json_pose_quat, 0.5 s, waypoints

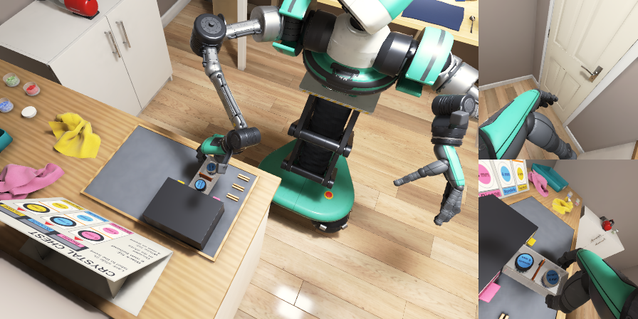R 517 -261 76, 1 0 -100, -4 -100 0, 53, tips 15 12 124, 23 80 125, 6 80 125, -10 43 56, -22 42 51. L 499 280 294, 66 -38 -65, -36 -92 17, 96, tips 15 12 123, 21 -106 124, 4 -106 125, -13 -107 122, -28 -104 102. Base. Camera 963 56 976, -47 -24 -85, -45 89 0
{"right": {"position": [0.517, -0.261, 0.076], "rotation": [0.002, 1.000, -0.018, 0.005], "gripper": 0.053, "thumb": [0.015, 0.012, 0.124], "index": [0.023, 0.080, 0.125], "middle": [0.006, 0.080, 0.125], "ring": [-0.010, 0.043, 0.056], "little": [-0.022, 0.042, 0.051]}, "left": {"position": [0.499, 0.280, 0.294], "rotation": [0.151, 0.898, -0.133, 0.390], "gripper": 0.096, "thumb": [0.015, 0.012, 0.123], "index": [0.021, -0.106, 0.124], "middle": [0.004, -0.106, 0.125], "ring": [-0.013, -0.107, 0.122], "little": [-0.028, -0.104, 0.102]}, "base": [0.000, 0.000, 0.000]}

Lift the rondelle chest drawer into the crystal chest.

{"right": {"position": [0.522, -0.268, 0.065], "rotation": [0.002, 0.999, 0.006, 0.047], "gripper": 0.038, "thumb": [0.016, 0.031, 0.122], "index": [0.023, 0.071, 0.124], "middle": [0.006, 0.071, 0.123], "ring": [-0.010, 0.044, 0.055], "little": [-0.021, 0.042, 0.051]}}
